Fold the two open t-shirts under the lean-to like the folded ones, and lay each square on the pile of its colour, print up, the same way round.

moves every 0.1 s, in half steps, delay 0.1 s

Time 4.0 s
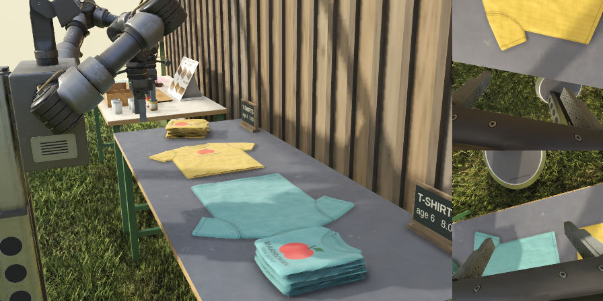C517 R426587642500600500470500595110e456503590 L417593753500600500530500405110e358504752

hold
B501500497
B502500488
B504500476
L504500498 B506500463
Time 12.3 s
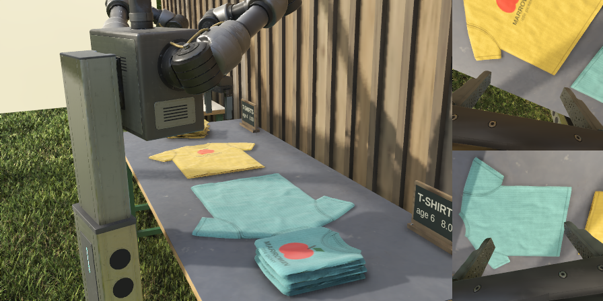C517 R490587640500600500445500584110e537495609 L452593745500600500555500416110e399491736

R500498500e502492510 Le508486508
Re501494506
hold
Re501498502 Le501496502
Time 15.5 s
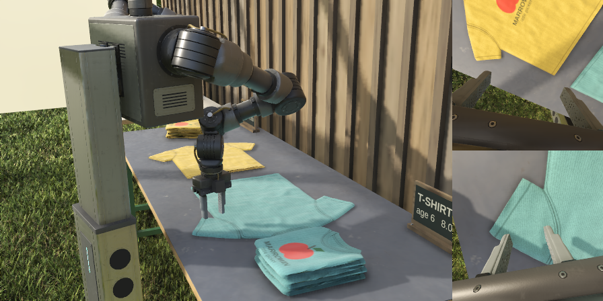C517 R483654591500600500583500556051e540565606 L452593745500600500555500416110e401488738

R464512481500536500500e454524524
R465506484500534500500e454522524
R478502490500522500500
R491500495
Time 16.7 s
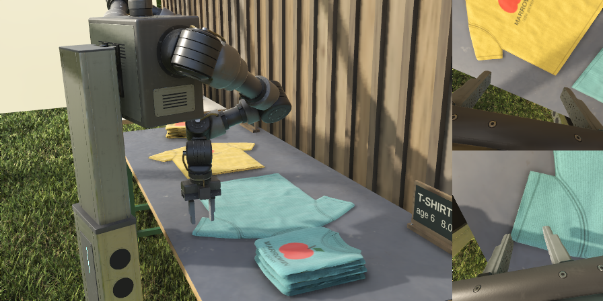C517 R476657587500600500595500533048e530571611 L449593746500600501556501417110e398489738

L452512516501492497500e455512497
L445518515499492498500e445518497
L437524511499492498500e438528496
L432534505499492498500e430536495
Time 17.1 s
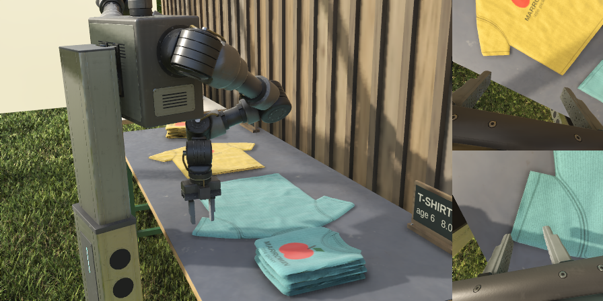C517 R476657587500600500595500533048e530571611 L438597749502600501560500420110e387493738

L433544496497492497500e428546494
L435554484494494496500e425556493
L440564471492496497500e434568493
L451574456490500496500e440580493
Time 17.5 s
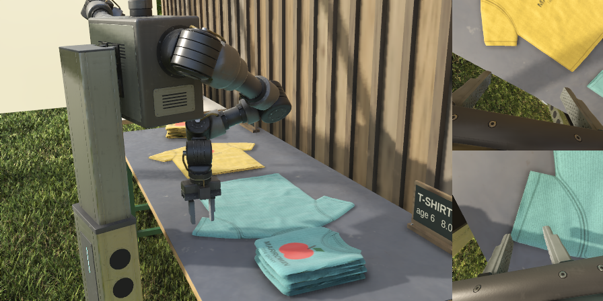C517 R476657587500600500595500533048e530571611 L424608747504600497564495423110e372504736

L467584442487504495500e449592493
L484590426483508492500e457604492
L504594412483514492500e473616494
L523594397483522490500e490620496
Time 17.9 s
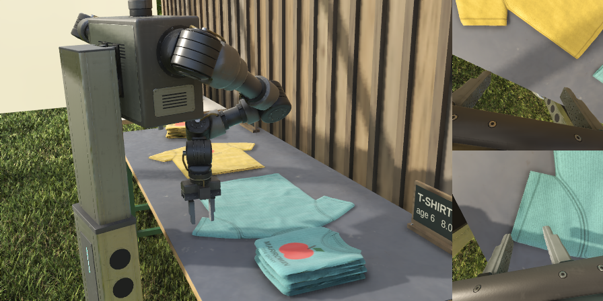C517 R476657587500600500595500533048e530571611 L420626732509599486559483421110e363525735

L541588387483528490500e510622498
L560580379482534488500e533620501
L571568376484540487500e554612503
L578558371487546486500e573606504
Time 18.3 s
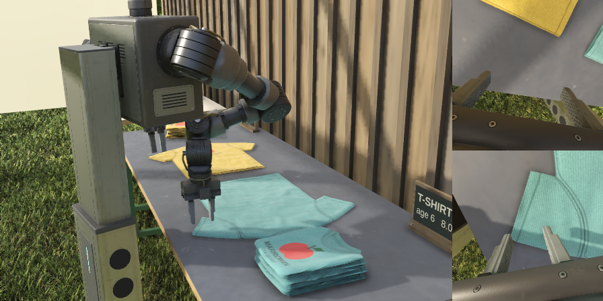C517 R476657587500600500595500533048e530571611 L429641712512596473541471414110e366544735

L581544372491552484500e589594506
L578532382494556485500e605578507
L575522390497560484500e618564506
L567514402502562484500e626546505
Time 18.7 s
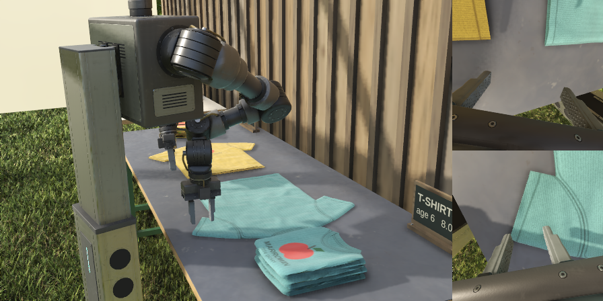C517 R476657587500600500595500533048e530571611 L447650684509592463498463407110e390567736

L557508415507564486500e632532503
L548502434512564486500e633514500
L540500451514562487500e627498498
L533498466517560489500e625484497
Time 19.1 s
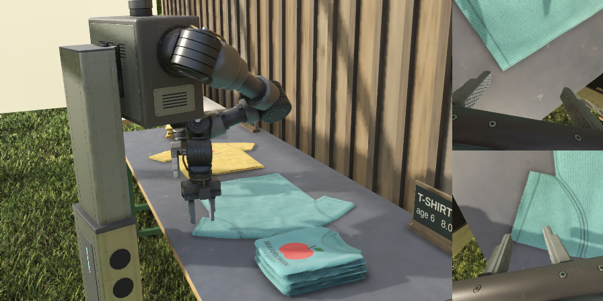C517 R476657587500600500595500533048e530571611 L456652670503594466458470414110e410571736

L527498482519558490500e617474494
L523496497521556489500e609466491
L521494508522550491500e597462489
L518494516521546493500e588460487
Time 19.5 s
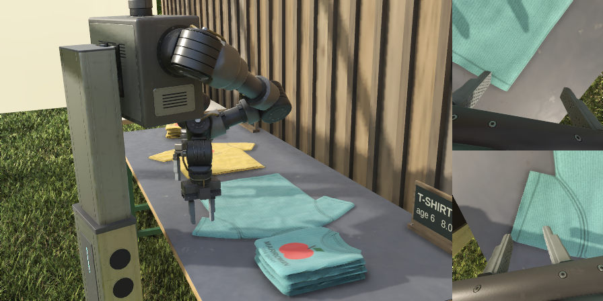C517 R476657587500600500595500533048e530571611 L462651667499598478425485435110e434566735

L516494523520540496500e576458485
L515494524520534496500e565462485
L515492524518528497500e555466485
L511492521514522498500e543472488
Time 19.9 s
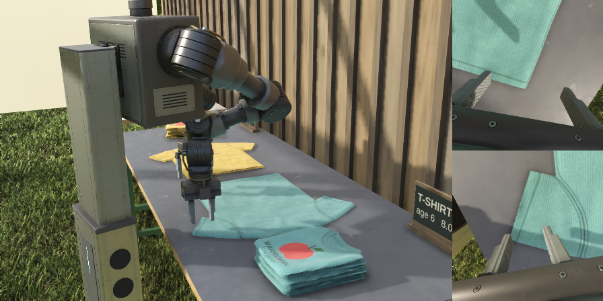C517 R476657587500600500595500533048e530571611 L466650672499600494409497459110e453556731

L508494518510516498500e528478490
L504496514508512499500e519486494
Le513492495
hold
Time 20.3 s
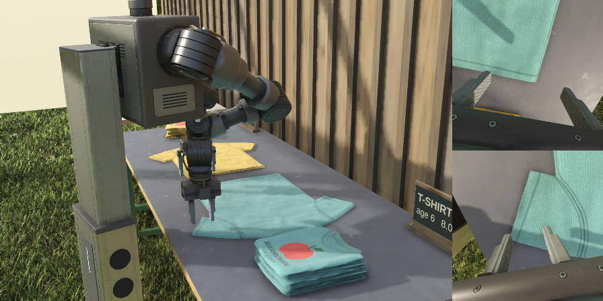C517 R476657587500600500595500533048e530571611 L467649675500600500405500468110e457553729

hold
hold
R497506497499500498500 L498516501499500498481
R495512493500500496500 L497532499500500496463
R494516492 L496540500502500495500
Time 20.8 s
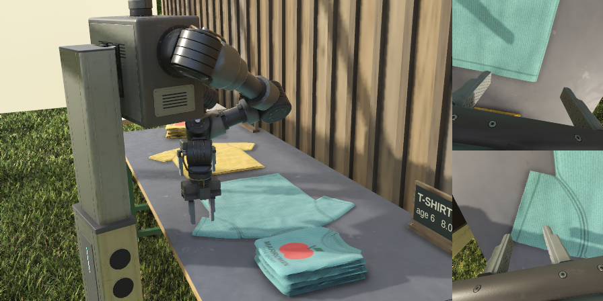C517 R476657587500600500595500533048e530571611 L467650675500600500405500467108e457554729

R493514494500500496500 L496536500502500495461
R496514495502500495500 L497532499500500496500
R498514496 L499528498500500496486
R498514496501500497500 L498526501
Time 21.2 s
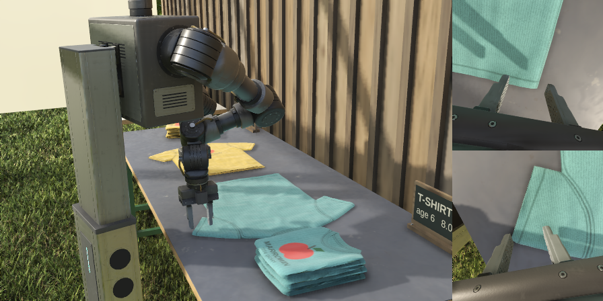C517 R475661586504600501594496533048e524576612 L466658675504600501405504468050e452561729

R498514496 L496524502501500497496
R499514498 L498520501
R499512498e511518480 L498518501
R499510498e513520475 L500514500
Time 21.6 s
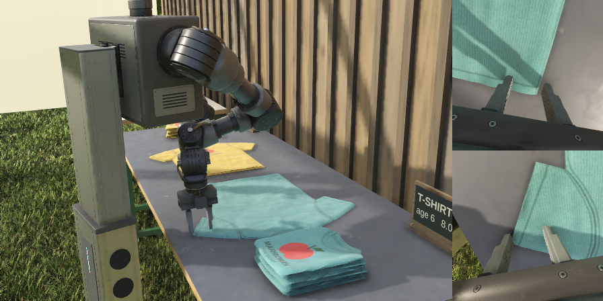C517 R474663585505600501594495533048e524577611 L466662676505600502406505467046e450564729

R501510497e512518477 L500512500
Re507512486
hold
L499502498
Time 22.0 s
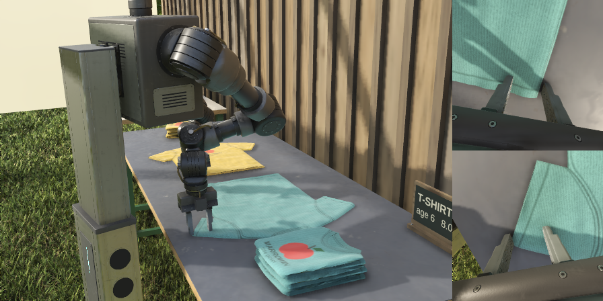C517 R474664585504600501594495533048e526580607 L466665676505600502406506467046e449566729

hold
hold
R504506500499500498494 L502502499500500500494
R507506501499500498490 L504502500500500500488
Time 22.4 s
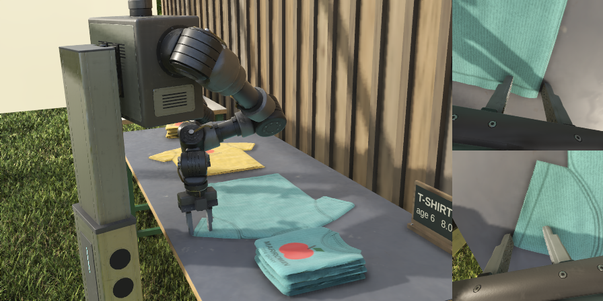C517 R474664585504600501594496533048e526581606 L466665676505600502406505467046e449566728

R510506502501500497490 L507502501
R510506504502500499490 L510502502500500500490
R510506504 L510502502
R510504504499500498495 L510502502500500500493
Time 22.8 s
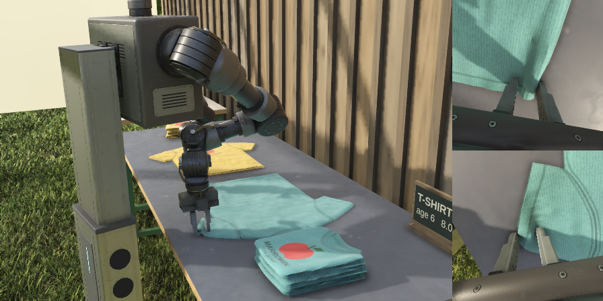C517 R475664586504600501594496533028e528580606 L467665676505600502406505468029e450565728

R510506504 L508502503
R510506504501500497494 L506502504500498500495
R512504503 L508502503
R512506503502500499493 L508504503500500500494
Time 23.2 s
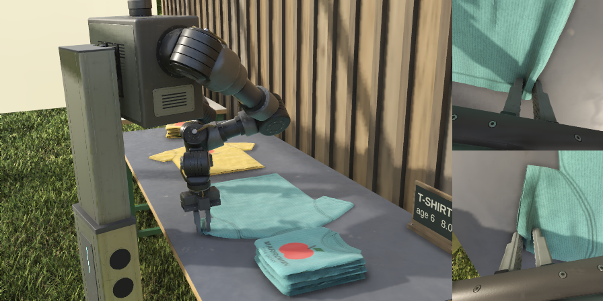C517 R477664586505600501594495533018e529579605 L468665676505600502406506467017e450565728

R510506504500500500500 L508504503
R510504504500500500497 L506504504498500501497
R510506504 L508504503
R510506502499500498497 L506504504500500500497
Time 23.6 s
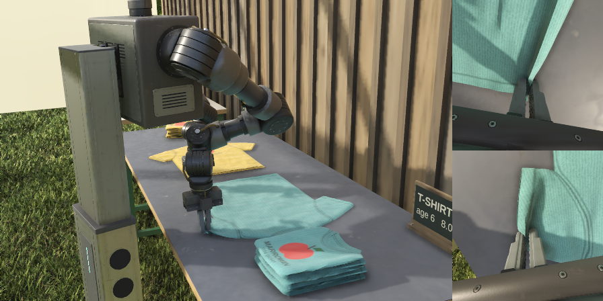C517 R478664587504600501594496533007e532579604 L470665677505600501406505467007e450565728

L506504504
R505506502
R505506502
hold
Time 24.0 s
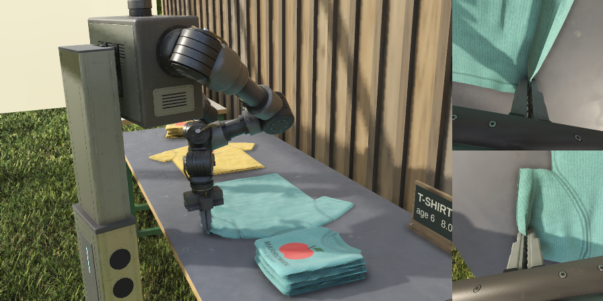C517 R479664587505600501594495533003e532578604 L470665677506600501406506467004e450565728

L503504501501500502490
hold
L501504502
hold
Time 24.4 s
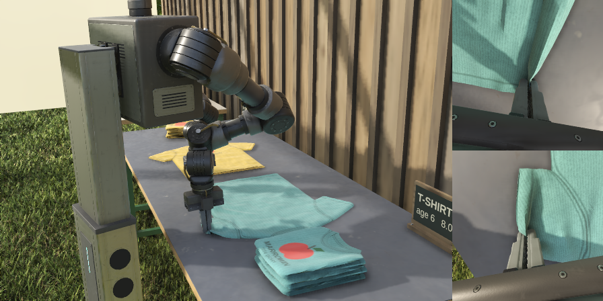C517 R479664587505600501594495533003e532578604 L470665677505600501406505467004e451565728

hold
hold
hold
hold
L501504502500500500500
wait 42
R504488500499500503500 L501498502500500504500
R507470501499500507500 L501490502497500508500
R510456504498500510500 L503486503496500510500
